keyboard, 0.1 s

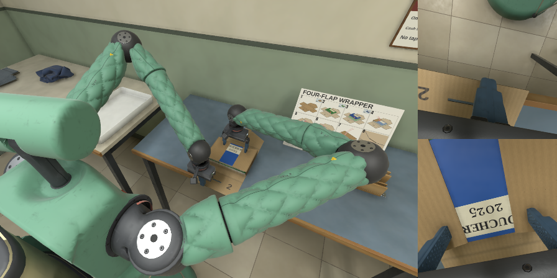R 103 788 749, 0 100 0, -87 0 50, 108. L -59 786 530, 1 100 0, -87 0 49, 0. Base. Camera 830, -3 70 72, 100 4 0

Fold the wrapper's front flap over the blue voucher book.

L> f8
